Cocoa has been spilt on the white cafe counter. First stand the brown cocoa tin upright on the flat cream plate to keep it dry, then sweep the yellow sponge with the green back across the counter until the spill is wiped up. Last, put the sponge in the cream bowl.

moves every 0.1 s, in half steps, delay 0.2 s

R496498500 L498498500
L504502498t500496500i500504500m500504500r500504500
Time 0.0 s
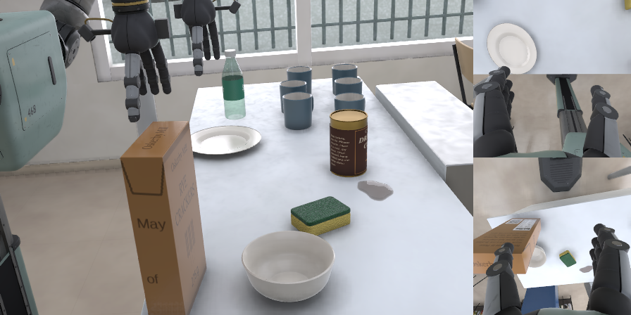C523 R456564469500600500508500600126t500425645i523574647m500574647r477574647e408485409 L476568555501600500492500400126t500576645i523426647m500426647r477426647e425490612

L516506497t500495500i500505500m500505500r500505500
L540514495500500498500t500495500i500505500m500505500r500505500
L565520491500500494500i500499500m500499500r500499500
R500500498 L583528488499500492500t500494502i500503501m500503501r500503501
L591532486499500492500t500500499i500502500m500502500r500502500
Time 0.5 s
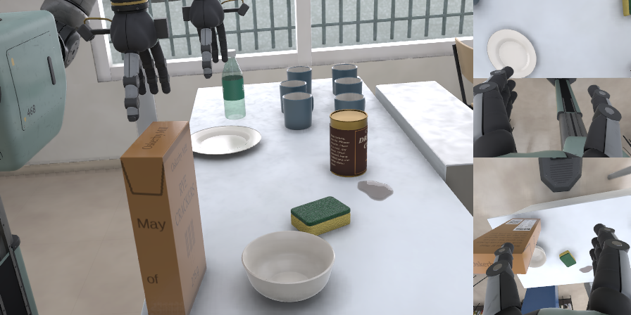C523 R455563469500600499508501600126t500425645i523574647m500574647r477574647e408485409 L485571554502600500492501400122t500570645i523431647m500431647r477431647e431491607

L593532487499500492500t500498500i500501500m500501500r500501500
L595530487499500490500t500491502i500504501m500504501r500504501e550518449
L595532487501500490500t500499500i500499500m500499500r500499500e550524447
L595530487501500490500t500495502i500503501m500503501r500503501e558542452
L595532487499500490500t500504498i500499499m500499499r500499499
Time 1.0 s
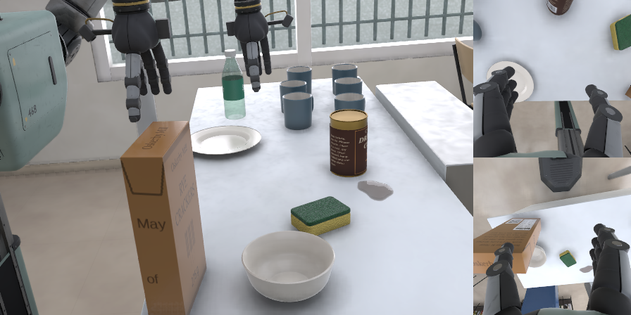C523 R456564469500600499508501600126t500425645i523574647m500574647r477574647e408485409 L509580551508600500492500400114t500565646i523434648m500434648r477434648e441495598

L597532487499500490500t500499500e556552450
L597532489499500490500t500504498e556556444
L595532487499500492500t500503499e549558435
L591530488499500490500e549564427
L585528488e540570421
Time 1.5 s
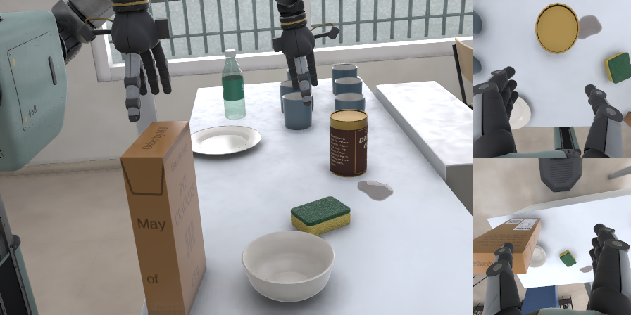C523 R456564469500600499508501600126t500425645i523574647m500574647r477574647e408485409 L537589547515599499492500400115t500566646i523433647m500433647r477433647e456507584

L567522491500500494500e530562424
L543512493500500494500
L520504497
hold
R496498504 L496498502
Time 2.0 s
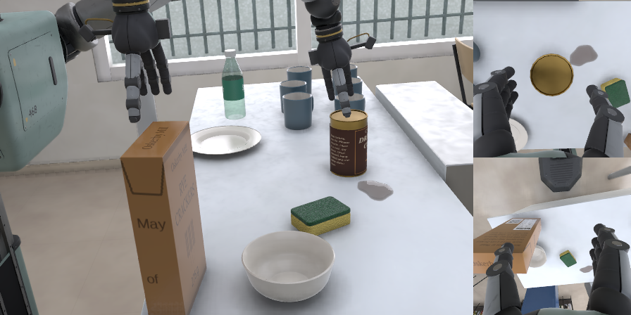C523 R456564469500600500508500600126t500425645i523574647m500574647r477574647e408485409 L556595544520598499492500400117t500568645i523433647m500433647r477433647e466522566

hold
hold
hold
hold
L492498501
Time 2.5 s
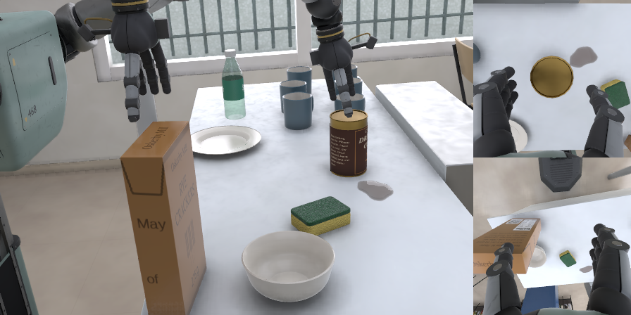C523 R456564469500600500508500600126t500425645i523574647m500574647r477574647e408485409 L556595545521598499492500400117t500568645i523433647m500433647r477433647e466523565

hold
hold
hold
hold
L498514500
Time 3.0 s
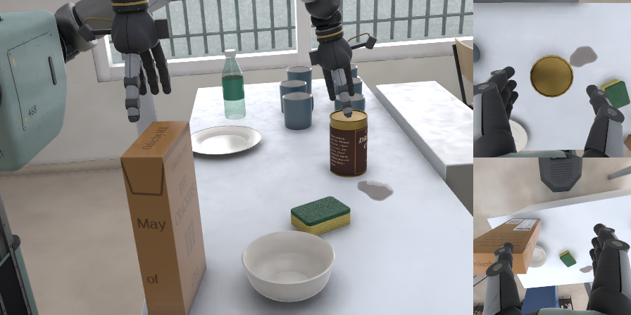C523 R456564469500600500508500600126t500425645i523574647m500574647r477574647e408485409 L556595545521598499492500400117t500568645i523433647m500433647r477433647e466522565

L500534500
L502556500
L504568500e517552493
L504558500e515552489
L502538500e509536489
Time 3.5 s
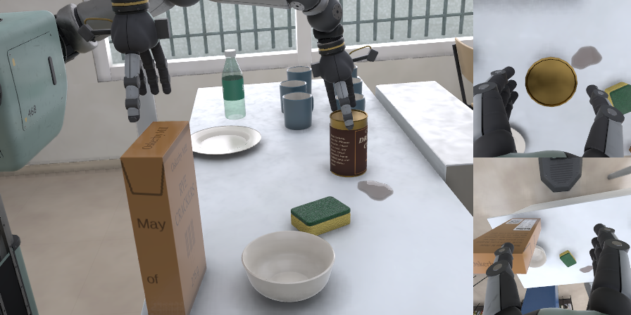C523 R456564469500600500508500600126t500425645i523574647m500574647r477574647e408485409 L557604544521598499492500400117t500568645i523433647m500433647r477433647e467526566

L498516500e505520492
hold
L492496501500498500500
hold
Lt500495500i500505500m500505500r500505500
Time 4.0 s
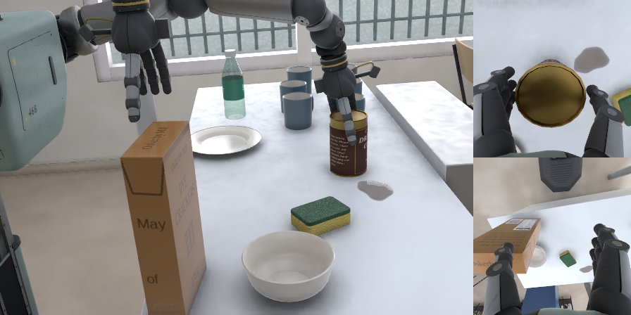C523 R456564469500600500508500600126t500425645i523574647m500574647r477574647e408485409 L558611544521598499492500400117t500568645i523433647m500433647r477433647e469533565

Lt500484503i500516503m500516503r500516503
L496500502t500475505i500516503m500516503r500516503
Lt500475504i500516502m500516502r500516502
Lt500475502i500516501m500516501r500516501
Lt500475500i500516500m500516500r500516500
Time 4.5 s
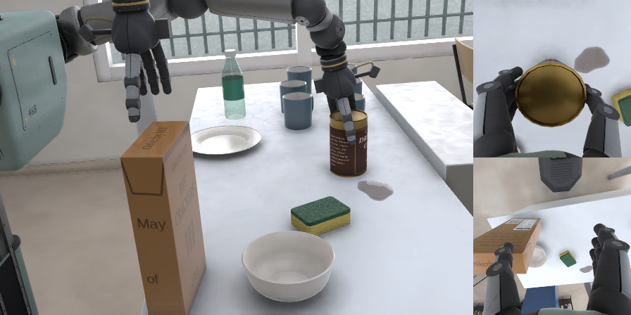C523 R456564469500600500508500600126t500425645i523574647m500574647r477574647e408485409 L558612544520598499493500400083t500549649i523449649m500449649r477449649e469533565

Lt500475499i500516499r500516499
Lt500474498i500516499r500516499
Lt500473497
Lt500472497
hold
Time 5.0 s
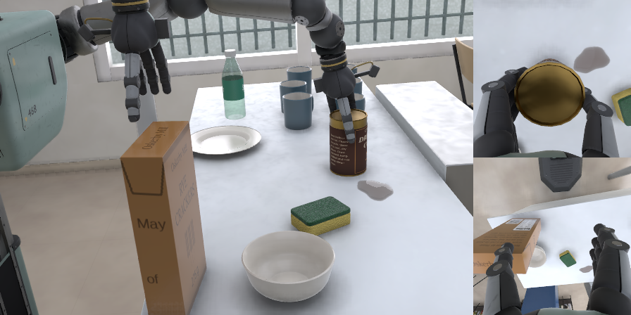C523 R456564469500600500508500600126t500425645i523574647m500574647r477574647e408485409 L558611544521598499493500400080t500546650i523454650m500449649r477454650e469533565

hold
L492486501
L485474507500502500500
L464462525
L437460544
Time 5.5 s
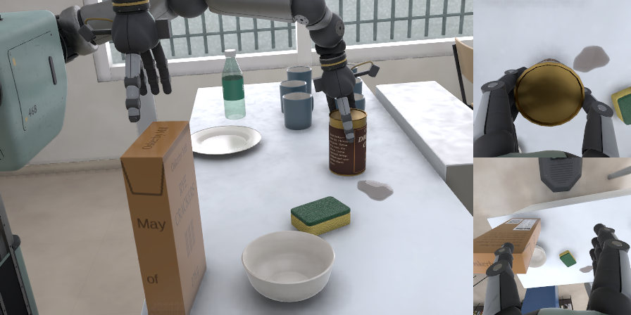C523 R456564469499600500508500600126t500425645i523574647m500574647r477574647e408485409 L557609544520598499492500400080t500545650i523454649m500448649r477454649e469531567

L416468556
L407482562
L405490563
L407492562
L408492558
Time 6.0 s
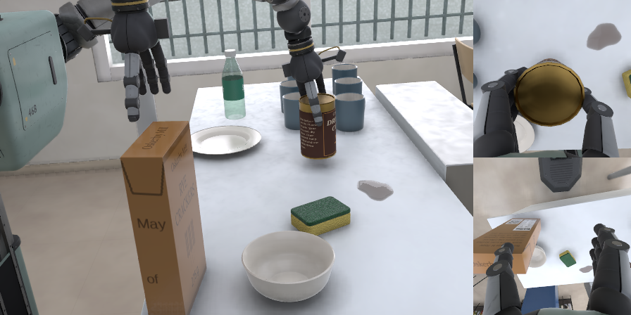C523 R455563469500600500508500600126t500425645i523574647m500574647r477574647e408485409 L539604557521598499492500400079t500545650i523454649m500448649r477454649e461520593

L408492560
L408494560
L408494560500500500500
L407494562e433512573
L405496561e427516571
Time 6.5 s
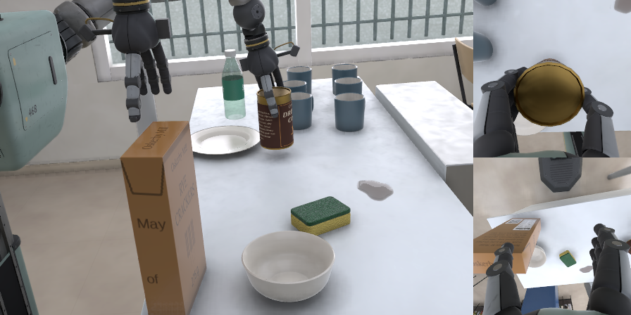C523 R456564469499600500508500600126t500425645i523574647m500574647r477574647e408485409 L514603574521598498492500400079t500545650i523454649m500448649r477454649e445519621

L408496560e427528567
L410498560e425536563
L418500552e430540553
L429504545e441544542
L452508531e460534527
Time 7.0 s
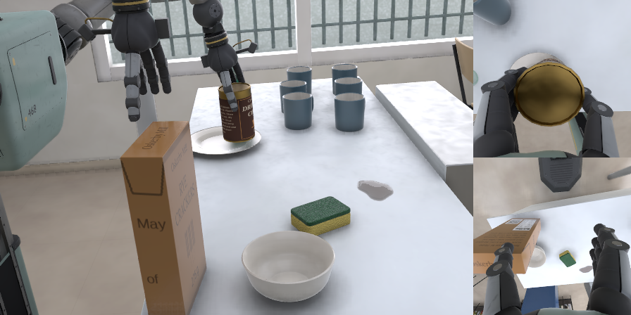C523 R456564470500600500508501600126t500425645i523574647m500574647r477574647e408485409 L489603592522598498492500400079t500545650i523454649m500448649r477454649e423526642

L475508514e481518513
L488504503e496506504
Le500496500
L498496496
hold
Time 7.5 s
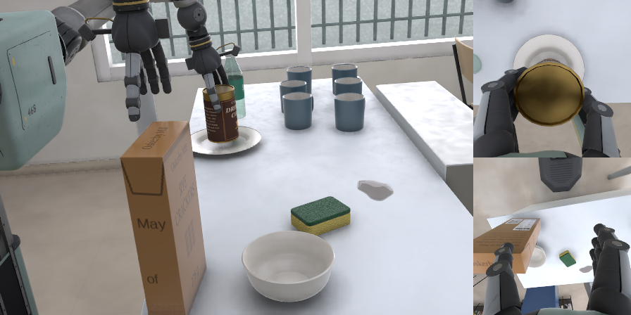C523 R456564470500600499508501600126t500425645i523574647m500574647r477574647e408485409 L480606598521598498492500400079t500545650i523454649m500448649r477454649e413535649

hold
hold
hold
hold
hold
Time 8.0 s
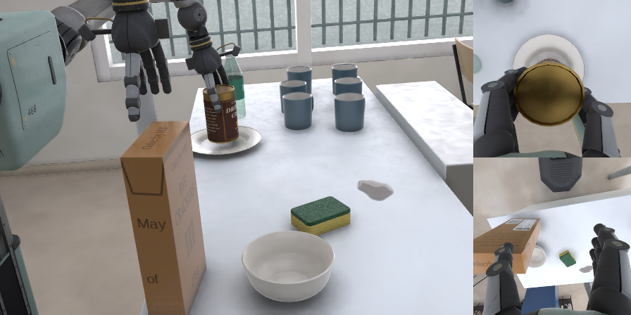C523 R456564470500600499508501600126t500425645i523574647m500574647r477574647e408485409 L480606598521598498492500400079t500545650i523454649m500448649r477454649e413534649

L496496498
L496500498
L496506498
L496508498
L498506498
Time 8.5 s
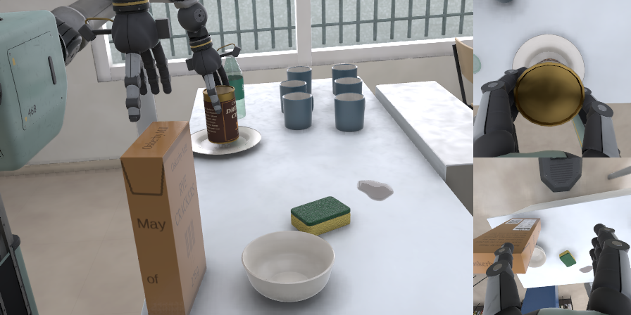C523 R456564470500600499508501600126t500425645i523574647m500574647r477574647e408485409 L480606598521598498492500400079t500545650i523454649m500448649r477454649e413535649

L498506498
L496506498
L496506498
L496506498
L496506498
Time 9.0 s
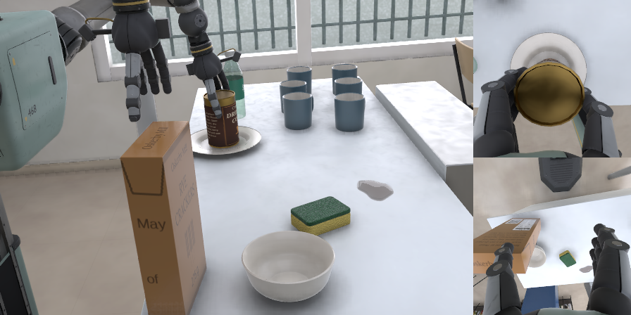C523 R456564470500600499508501600126t500425645i523574647m500574647r477574647e408485409 L480610598521598498492500400079t500545650i523454649m500448649r477454649e413536649

L496494498
hold
hold
L498496498
hold
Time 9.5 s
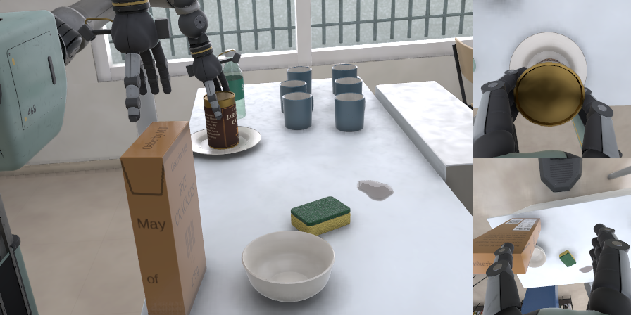C523 R456564470500600499508501600126t500425645i523574647m500574647r477574647e408485409 L480610598521598498492500400079t500545650i523454649m500448649r477454649e413536649

hold
Lt500478498i500513499m500513500r500513499
L496498498t500492500i500505500m500505500r500505500
Lt500501500i500499500m500499500r500499500
hold
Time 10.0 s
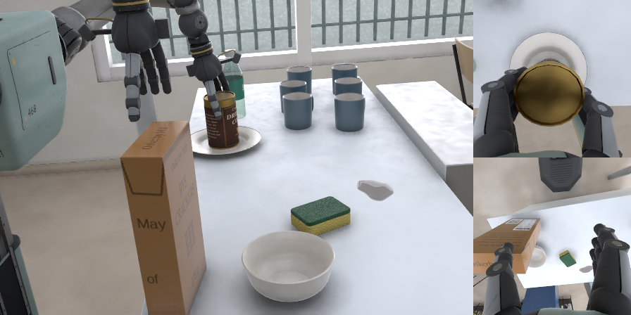C523 R456564470500600499508501600126t500425645i523574647m500574647r477574647e408485409 L480610598521598498492500400080t500546650i523453649m500448649r477453649e413536649

Lm500499500r500499500
Lt500501500i500499500
Lt500502501i500498501m500498501r500498501
Lt500511499i500491500m500491500r500491500
Lt500515497i500487499m500489499r500487499
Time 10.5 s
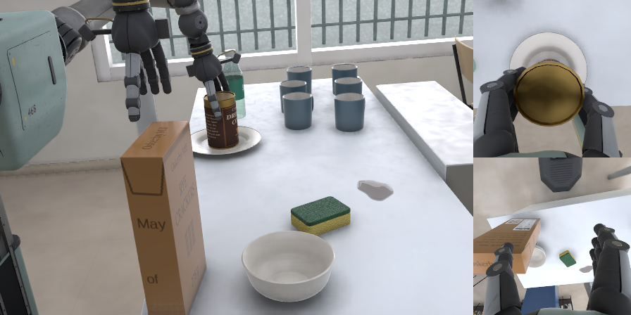C523 R456564470500600499508501600126t500425645i523574647m500574647r477574647e408485409 L480610598521598498492500400084t500548650i523451649m500446649r477451649e413536649

L498498498t500513496i500489498m500491498r500489498
Lt500509496i500494497m500495498r500494497
L500498496t500505497m500498498
Li500498499m500500499
Li500498499m500501499r500499499
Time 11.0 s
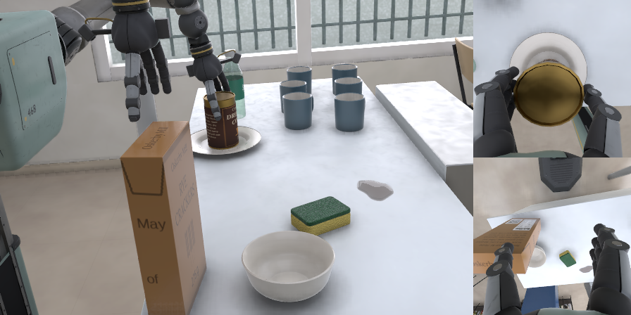C523 R456564470500600499508501600126t500425645i523574647m500574647r477574647e409485409 L481610598521598498492500400110t500562646i523439647m500434647r477439647e414536649

Lm500502500r500499500
Lm500502500r500499500
L496490498
L494478498
L492456497e496480496
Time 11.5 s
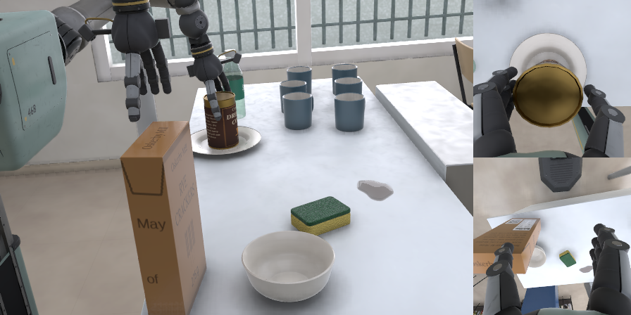C523 R456564470500600499508501600126t500425645i523574647m500574647r477574647e409485409 L481610598521598498492500400110t500564645i523437647m500436647r477437647e414536649

L492430495e491454491
L495424484e497436482
L505438464e514434473
L516464441500498498500e535440462
L532484418500494496500e554440450
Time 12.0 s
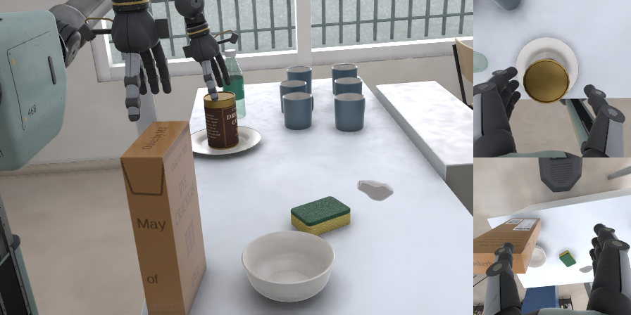C523 R456563470500600499508501600126t500425645i523574647m500574647r477574647e408485409 L480595595521598498492500400110t500564645i523437646m500437647r477437647e412527647

L537500402498492494500e567444439
L539506399499492492500
L537508400499492490500
L535512398499492490500
L535516400499492492500
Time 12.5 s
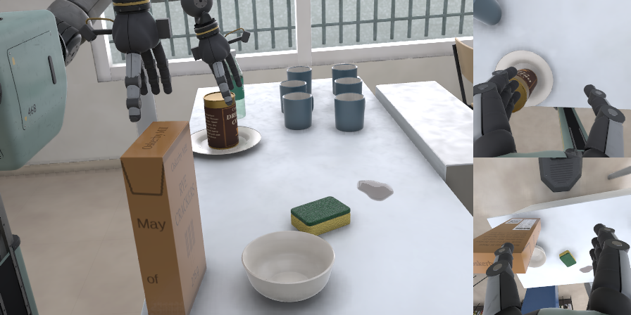C523 R456564469499600499508501600126t500425645i523574647m500574647r477574647e409485409 L491594569527596500499500400110t500564645i523437646m500437647r477437647e431510629

L537520402501492492500e567480405
L537522402501492490500e563486400
L537522402499492490500e559496400
L537522402499492490500
L537524404501492492500
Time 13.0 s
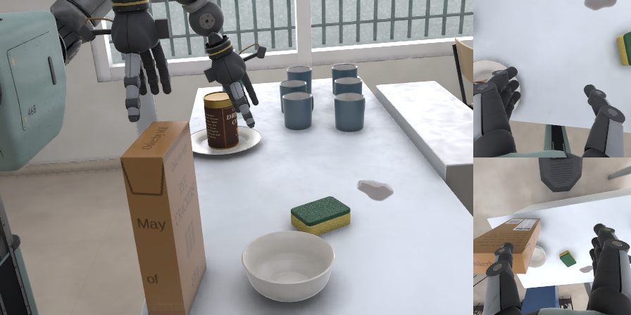C523 R456564469500600499508501600126t500425645i523574647m500574647r477574647e408485409 L501599544534594503506501400110t500564645i523437646m500437647r477437647e445505608

L537524404501492492500
L537522404501492490500
L537524404501492490500
L535524402501492490500
L535524404501492490500
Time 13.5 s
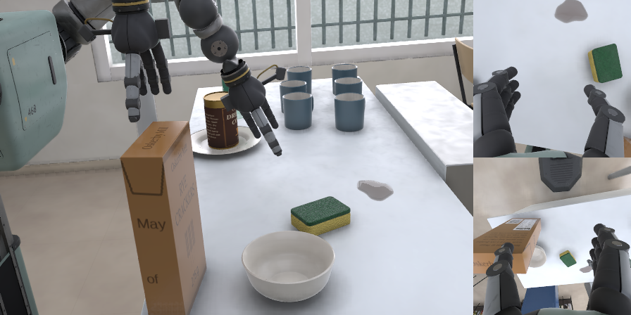C523 R456564469500600499508501600126t500425645i523574647m500574647r477574647e408485409 L512606517540591506514501401110t500564645i523437646m500437647r477437647e458508579

L537522404501492490500
L536522410501494492500e496540389
L534520416500496494500
L527516432500496496500
L517510455
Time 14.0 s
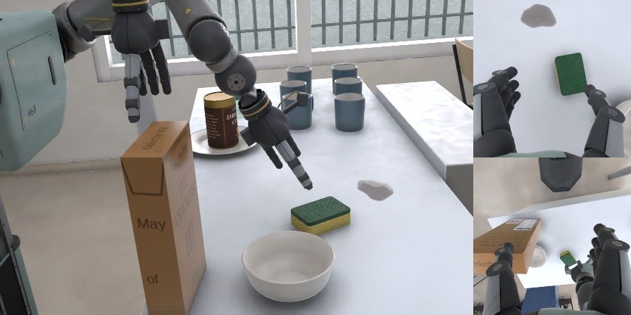C523 R456564469500600500508500600126t500425645i523574647m500574647r477574647e408485409 L524614488546588511522501402110t500564645i523437646m500437647r477437647e461521542

L510504479498500498500
hold
hold
hold
hold
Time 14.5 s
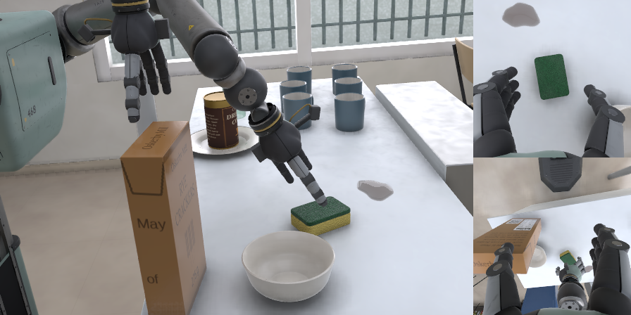C523 R456564469500600500508500600126t500425645i523574647m500574647r477574647e408485409 L527615482547588511523500403110t500564645i523437646m500437647r477437647e459525534

hold
hold
L498498506
hold
hold
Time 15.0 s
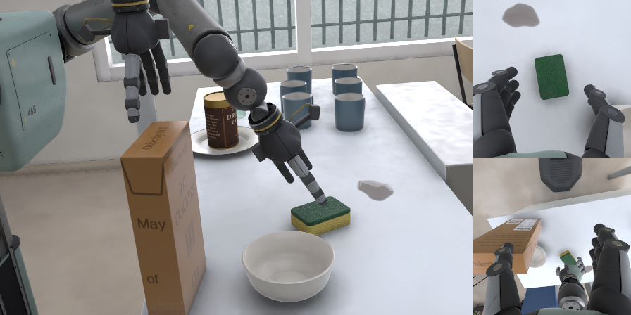C523 R456564469500600500508500600126t500425645i523574647m500574647r477574647e408485409 L527615482547588511523500403110t500564645i523437646m500437647r477437647e459525535

hold
hold
L500510502t500499500i500502500m500501500r500502500
L504524504t500497500i500504500m500504500r500504500
L510542505t500494501i500503501m500502501r500503501e512542499
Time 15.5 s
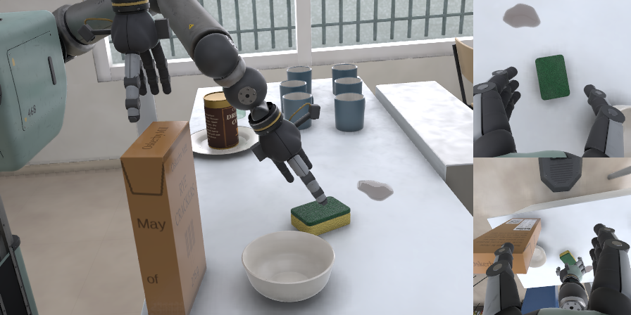C523 R456564469500600500508500600126t500425645i523574647m500574647r477574647e408485409 L527615482547588511523500403110t500564645i523437646m500437647r477437647e459525535

L516556507t500500499i500501500m500500499r500501500e516558497
L516554507t500499500m500499500e514560495
L512542505500502498500t500494501i500505500m500504500r500504500e510548497
L506530504t500501500i500501500m500501500r500500499e508538501
L502520504t500498500i500501500m500501500r500501500e506532498
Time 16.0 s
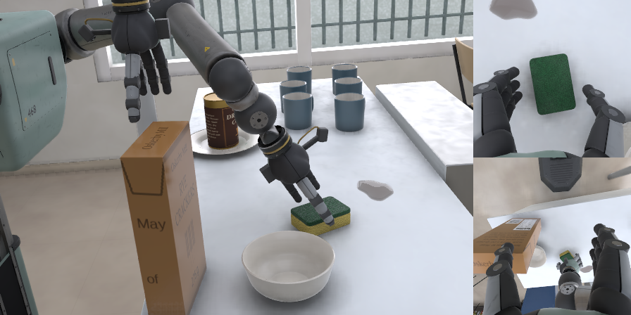C523 R456564469500600500508500600126t500425645i523574647m500574647r477574647e408485409 L531629483547588511522500403104t500560645i523441647m500439647r477441647e463538534

L500510504t500502499i500499500m500501500r500499500
Li500499500m500501500
hold
hold
hold
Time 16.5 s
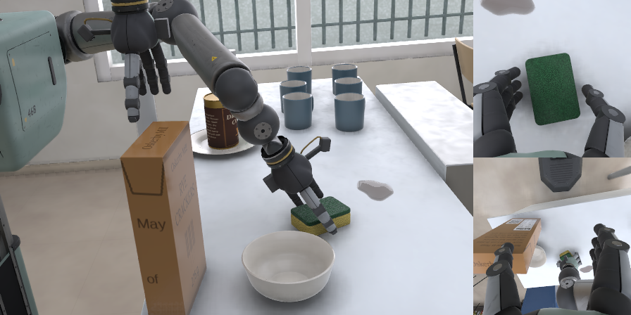C523 R456564469500600500508500600126t500425645i523574647m500574647r477574647e408485409 L532632483548587511522500402102t500560645i523441647m500441647r477441647e464542535

hold
L496498504
hold
hold
hold
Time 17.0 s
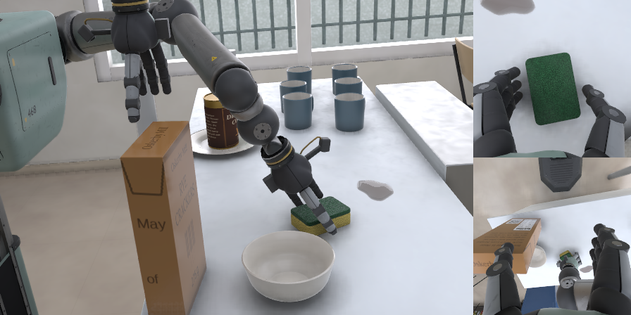C523 R456564469500600500508500600126t500425645i523574647m500574647r477574647e408485409 L532632483548587511522500402102t500561645i523441647m500441647r477441647e464541535

Lt500484501i500515501m500515501r500515501
Lt500476502i500516501m500516501r500516501
Lt500476502i500516501m500516501r500516501
Lt500476499i500512499m500512499r500516499
Lt500476498r500515499
